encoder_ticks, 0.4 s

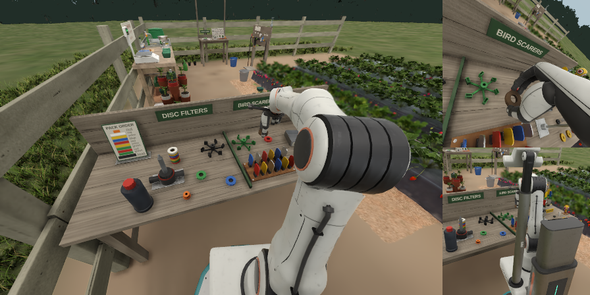R joints 13 11 99 -14 37 -2, 694 -131 171, 3 0 -100, 95 -30 3, 44, tips 21 35 176, 34 100 178, 9 101 178, -14 61 79, -31 59 72. Torso joints 378. Base. Camera 25 151 671, 73 -4 -68, -6 -100 0
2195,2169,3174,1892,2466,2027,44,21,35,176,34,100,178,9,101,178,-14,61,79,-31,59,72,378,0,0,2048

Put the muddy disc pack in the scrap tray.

2258,2278,3074,1814,2461,2137,30,26,72,164,31,79,172,8,83,171,-14,61,79,-30,59,72,378,0,0,2048
